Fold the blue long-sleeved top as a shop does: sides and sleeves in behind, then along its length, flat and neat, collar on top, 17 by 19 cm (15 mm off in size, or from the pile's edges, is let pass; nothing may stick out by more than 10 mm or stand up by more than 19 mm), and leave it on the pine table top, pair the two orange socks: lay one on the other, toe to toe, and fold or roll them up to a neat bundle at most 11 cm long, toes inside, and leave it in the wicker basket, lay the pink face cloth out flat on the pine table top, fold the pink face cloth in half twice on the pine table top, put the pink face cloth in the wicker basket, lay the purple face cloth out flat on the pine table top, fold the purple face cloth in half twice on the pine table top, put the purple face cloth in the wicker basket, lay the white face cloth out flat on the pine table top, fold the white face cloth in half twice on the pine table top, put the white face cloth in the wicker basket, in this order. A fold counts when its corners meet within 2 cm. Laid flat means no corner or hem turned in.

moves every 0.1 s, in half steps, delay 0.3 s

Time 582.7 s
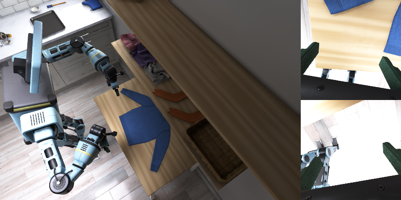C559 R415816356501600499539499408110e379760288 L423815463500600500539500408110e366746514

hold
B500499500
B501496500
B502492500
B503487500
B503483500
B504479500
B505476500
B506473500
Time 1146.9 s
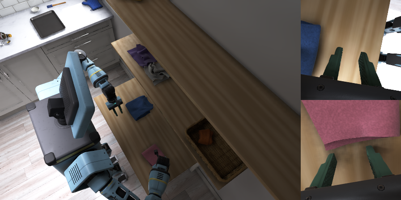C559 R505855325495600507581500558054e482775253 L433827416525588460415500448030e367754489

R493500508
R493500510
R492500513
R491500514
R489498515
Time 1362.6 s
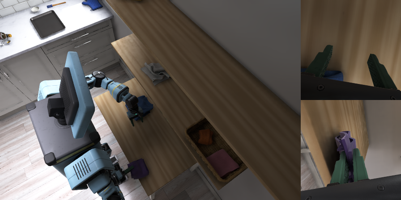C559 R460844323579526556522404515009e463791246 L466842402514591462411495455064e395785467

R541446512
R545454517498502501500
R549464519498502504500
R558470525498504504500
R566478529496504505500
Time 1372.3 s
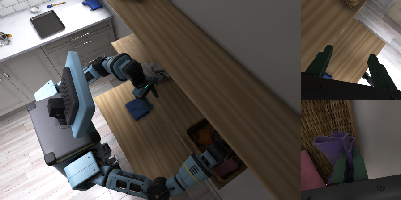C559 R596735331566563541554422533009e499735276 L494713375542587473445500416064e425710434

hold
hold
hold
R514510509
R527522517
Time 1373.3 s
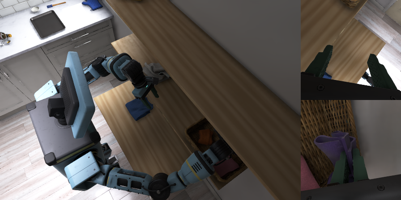C559 R600738334565564541554423533009e501736282 L494713375542587473445500416064e426710434

R499518498
R494514499498500504500
R489508495496500505500
R483504490496500505500
R478504484496500505500e492496476
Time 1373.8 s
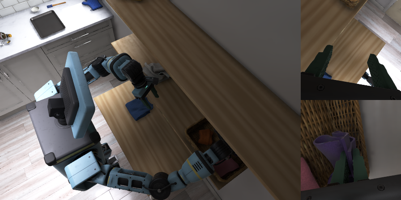C559 R601744334565565540555424534009e501738282 L494713375542587473445500416064e425710434

R477506485496500505500
R478506487498500504500
R479510488498500507500
R482506489496500508500
R483506490496498508500
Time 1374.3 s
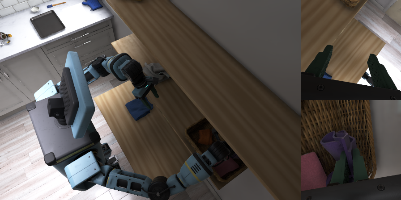C559 R596746331562569537559428536009e500738277 L494713375542586473445500416064e425709434

R482508489496498508500
R482508489495500506500
R483506490495500506500
R489504495496500505500
R496502498
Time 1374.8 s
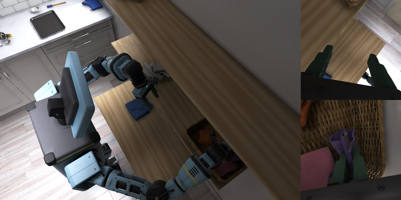C559 R591748328557574536563433539009e499738273 L494713375542587473445500416064e425710434

hold
hold
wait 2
R493502490494494502500
R486504481488488504500
R482506479485486503500
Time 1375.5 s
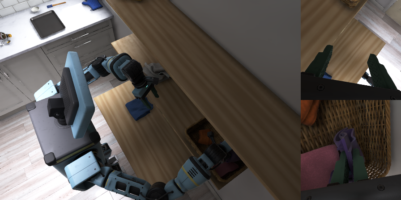C559 R589749327555576534565435540009e498738272 L494713375542587473445500416064e425710434

R483508480485486503500
R484510482484486505500
R484512485485486506500
R485514486488488507500
R486514488488490507500
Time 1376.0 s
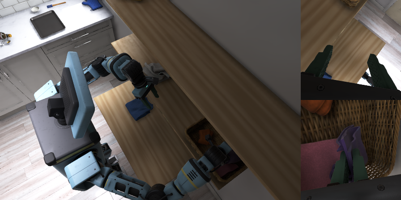C559 R585750323551580531562441552009e497738270 L494713375542587473445500416064e425710434

R491508491491492504500
hold
hold
hold
R499490496
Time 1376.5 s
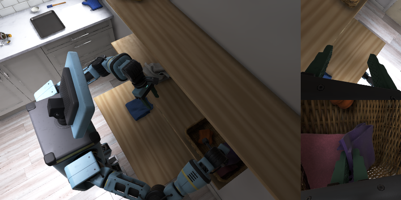C559 R582753319544586527558450564009e497738269 L494713375542587473445500416064e425710434

R501482492
R505484486
R507490482499500498500
R507496480
R510498476
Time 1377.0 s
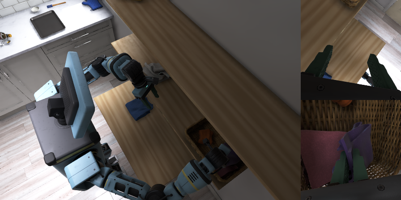C559 R582751318543586527558450564009e497737269 L494713375542587473445500416064e425710434

R509504479
R505510484
R505510489
hold
hold
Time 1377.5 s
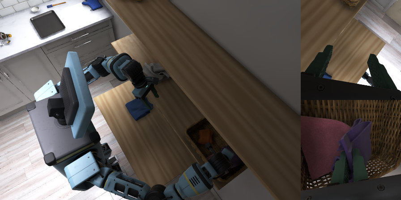C559 R584751312544586527558450564009e497736269 L494713375542587473445500416064e425710434

hold
R498506501501506502500
R496514501505510504500
R496516501505510504500
R496514505504508505500
R494512509504508505500
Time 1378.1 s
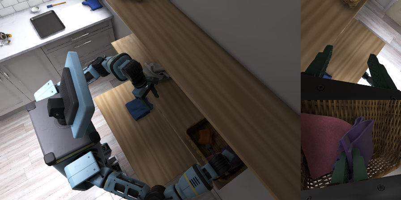C559 R585752312544586527559450563009e497737268 L494713375542586473445500416064e425710434

R494510512502506503500
R492508513501504502500e498498494
R492506513501504502500
R494504512501504502500
R494500512501502502500
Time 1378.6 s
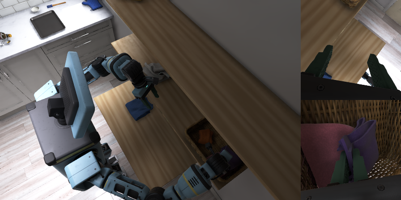C559 R583756313544586527565449556009e496739267 L494713375542587473445500416064e425710434

R494502509501502502500
hold
hold
hold
R498502504501502502500
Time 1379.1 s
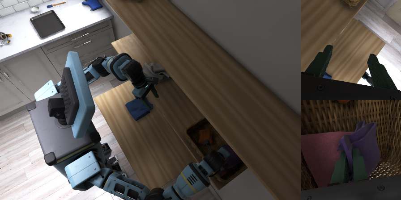C559 R582756317544586527567449554009e496739266 L494713375542587473445500416064e426710434

R494504509502504503500
R492504513
R492504513501504502500
R494504512502506503500
R493504510
R494504512501504504500
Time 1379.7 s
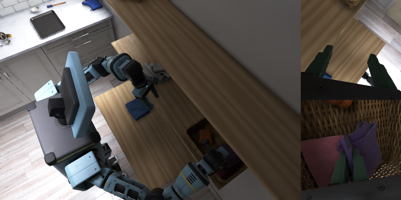C559 R581757318544586527568449552009e496739266 L494713375542587473445500416064e426710434

R495504511501504504500
R496502508
hold
R500500500
hold
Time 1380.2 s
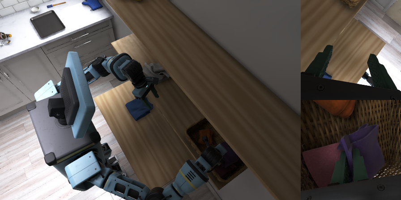C559 R579758321543586527572450548009e496740267 L494713375542587473445500416064e426710434

hold
R500502500498502504510
R499502498498502507509
R499502498498502507500
R499502498498502507508
